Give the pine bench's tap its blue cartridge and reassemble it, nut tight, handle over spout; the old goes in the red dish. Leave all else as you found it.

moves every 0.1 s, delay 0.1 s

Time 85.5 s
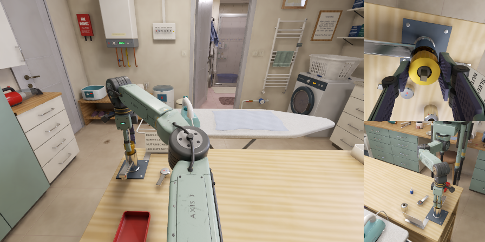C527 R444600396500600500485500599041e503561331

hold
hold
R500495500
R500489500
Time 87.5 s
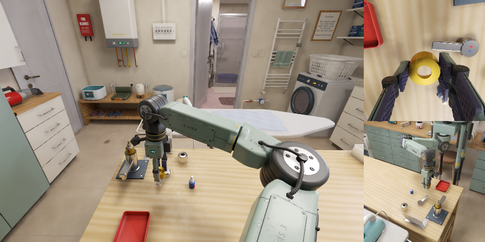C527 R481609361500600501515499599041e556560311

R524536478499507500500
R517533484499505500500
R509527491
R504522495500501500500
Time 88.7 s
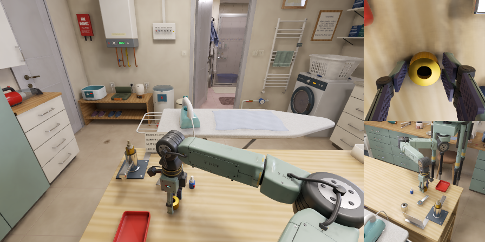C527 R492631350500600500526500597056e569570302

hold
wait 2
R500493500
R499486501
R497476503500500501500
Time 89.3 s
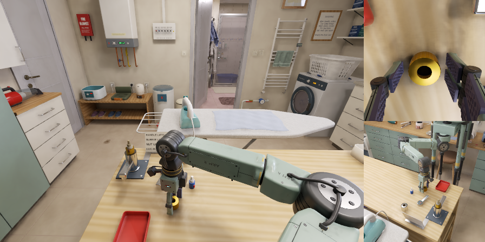C527 R492630350500600500526500597062e568570302

R493470507500499503482
R484467517502497507500
R475469526503496511500
R468472533503495514500
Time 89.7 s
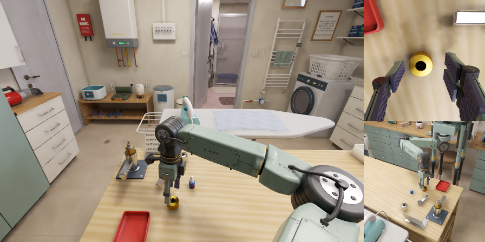C527 R489618353495600501524500597055e567566303

R464472537503494515500
R463472538503494516500
R462471539504494517500
R463472538503495517500
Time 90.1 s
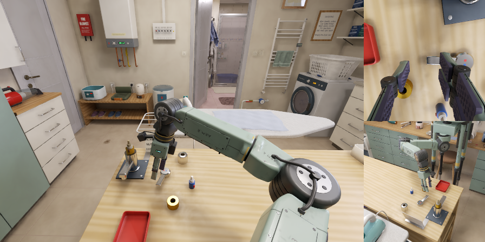C527 R475607368475597503516501599044e559568311

R463473537503495516500
R463472537503494516500
R464474536502494516500
R468476533502495515500
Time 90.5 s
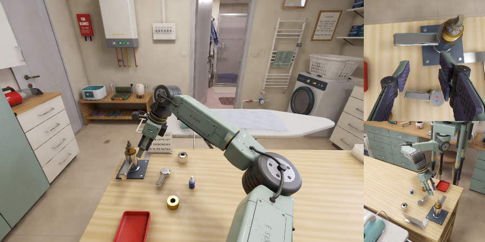C527 R460595383453588503508501600044e548572320

R474480527501497512500
R482486519501498508500
R489491511501499505500
R495496505
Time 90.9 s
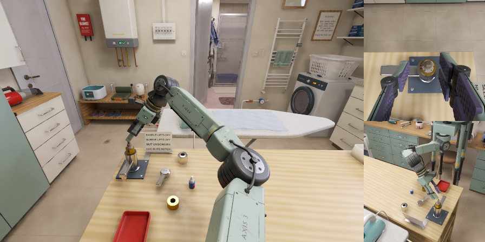C527 R449586394439579501502501600044e536573326

R499499502501500501500
hold
hold
R499503500500500500490
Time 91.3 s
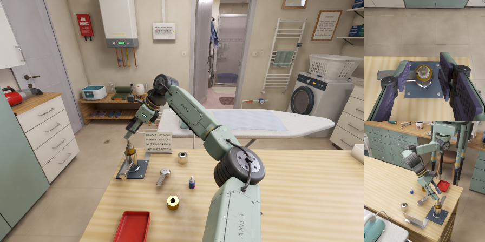C527 R447585396437578501501500600044e534573327

R498506500
R497510500
R496513500
R496514500
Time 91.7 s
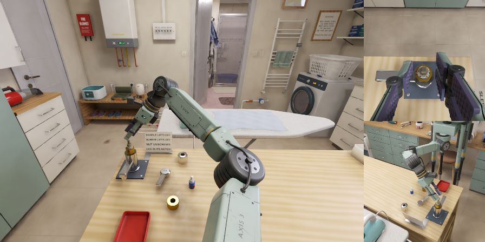C527 R447588396437578501501500600034e534574327

R496512500
R497509500
R498506500
hold
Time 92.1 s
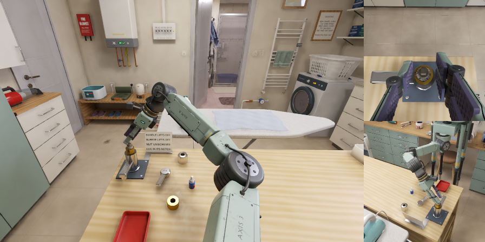C527 R445593396437578501501500600034e535577327

hold
R500500499500500500466
hold
R501500500
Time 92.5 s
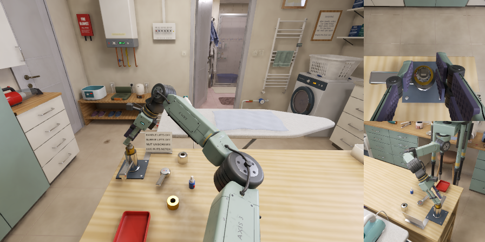C527 R445593396437578501501500600033e535577327

hold
hold
hold
hold
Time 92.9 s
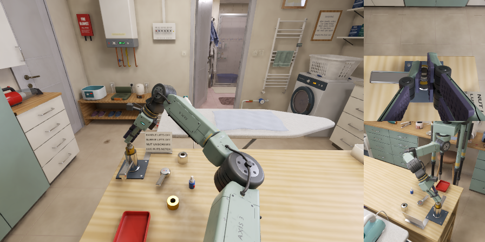C527 R445593396437578501501500600008e535577327

hold
hold
hold
R500495500
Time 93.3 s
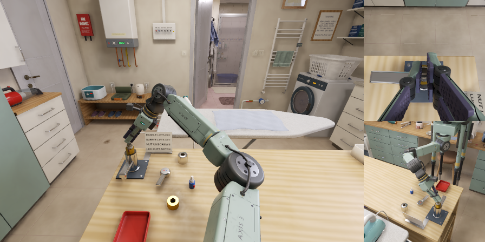C527 R445593396437578501501500600007e535577327

R500489500
R500478500
R500468499
R501465498
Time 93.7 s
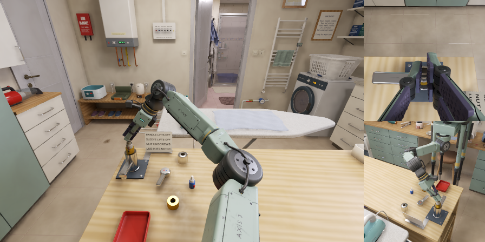C527 R447592401438578500501500600007e536577332

R502464496
R505484487500502500500
R506501475500503500500
R510515462500504500500
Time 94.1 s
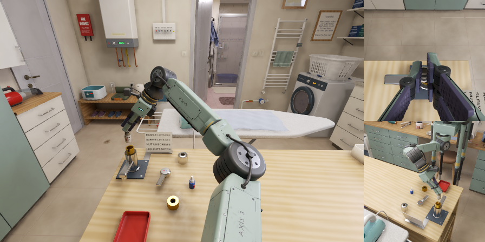C527 R446579392437578503503499600007e534569327

R513521453499505500500
R514526447499505500500
R514526448499505500500
R514526448499505500500
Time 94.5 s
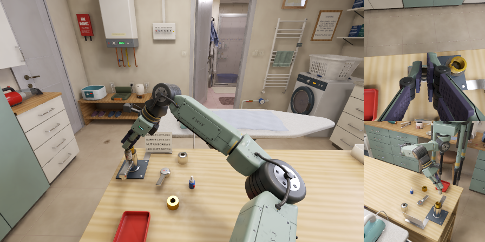C527 R451587373437578508511499599007e552575318

R515527447499505500500
R515527447499505500500
R514527447499505500500e530518467
R514526448499505500500
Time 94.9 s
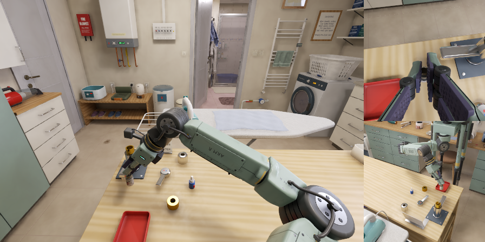C527 R457598352438577513519499598007e567581305

R513524450499504500500
R512521457500504500500
R509517465500503500500
R507512476499502499500
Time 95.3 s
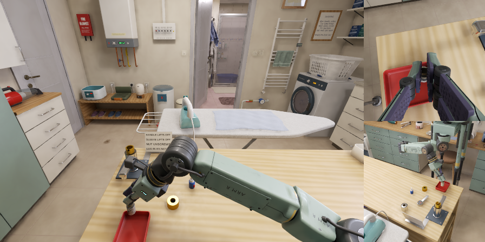C527 R462607333439577517525498597007e578587290

R504507485499501499500
R502503494
hold
hold
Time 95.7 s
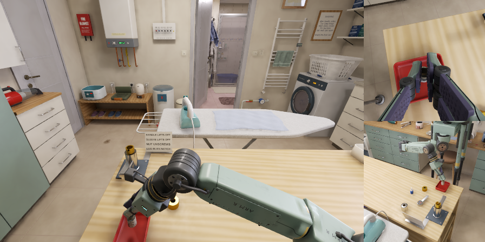C527 R463609327440578518527499596007e581589285

hold
R500505500
R500510500
R500516500
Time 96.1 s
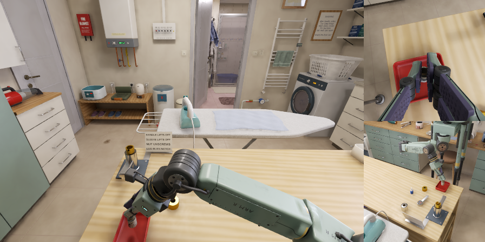C527 R463611327440578517527499596007e581589285

R500518500
R500515500
R500508500
R500503500
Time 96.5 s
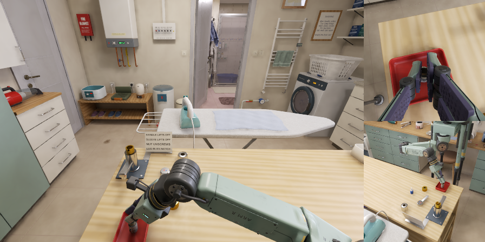C527 R463617327439578517527499596007e581593283

R500501500500500500527
hold
R500500500
hold
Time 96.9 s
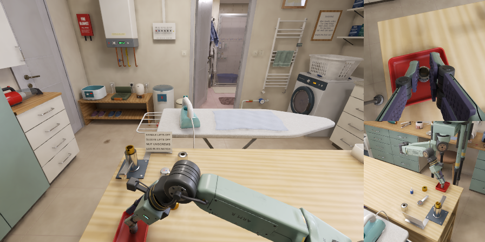C527 R463617327439578518527499596019e581594283

hold
hold
hold
hold
R502494499
